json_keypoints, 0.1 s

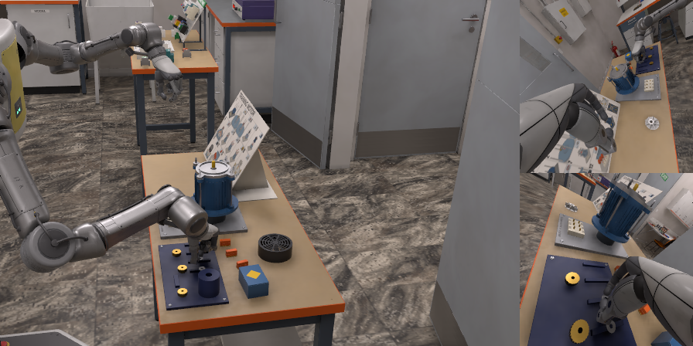R 583 -204 23, -5 6 -100, 57 82 2, 1, tips 18 38 122, 19 63 124, 7 47 71, -11 45 63. L 547 355 307, 0 0 -100, -62 78 0, 8, tips 17 -34 123, 18 -68 124, 7 -47 80, -11 -44 71. Base. Camera 413 -1610 963, 21 88 -43, 98 -22 4
{"right": {"points": [589.0, -210.9, 142.3, 577.3, -212.4, 22.4, 589.3, -195.2, 22.9], "thumb": [17.5, 37.8, 122.5], "index": [19.0, 62.6, 124.2], "middle": [7.3, 47.3, 70.5], "ring": [-11.2, 45.0, 63.0]}, "left": {"points": [546.7, 354.6, 427.2, 538.8, 365.7, 307.2, 555.8, 344.1, 307.2], "thumb": [16.9, -33.7, 122.6], "index": [18.1, -67.9, 123.5], "middle": [7.1, -46.9, 79.8], "ring": [-10.7, -43.5, 71.2]}, "base": [0.0, 0.0, 0.000]}

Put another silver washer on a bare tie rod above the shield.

{"right": {"points": [590.5, -209.0, 158.8, 579.1, -210.1, 38.9, 590.5, -193.7, 39.3], "thumb": [18.4, 44.1, 120.6], "index": [19.9, 57.8, 122.1], "middle": [7.3, 48.3, 69.8], "ring": [-11.1, 45.8, 61.8]}, "left": {"points": [546.5, 354.5, 427.4, 538.6, 365.5, 307.4, 555.6, 344.0, 307.4], "thumb": [16.4, -33.7, 122.5], "index": [17.8, -67.6, 123.4], "middle": [6.8, -47.4, 79.6], "ring": [-10.7, -43.5, 71.3]}, "base": [0.1, 0.0, 0.000]}
